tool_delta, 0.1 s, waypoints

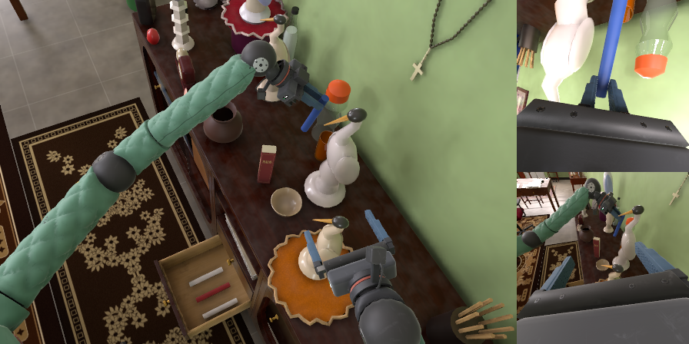R 204 705 274, -18 37 91, 93 -24 28, 110. L 225 854 697, 82 55 -16, 20 -1 98, 21. Camera 1937, 6 87 48, 100 -7 0

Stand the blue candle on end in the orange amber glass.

R500500499500500500500 L489515531494486496480
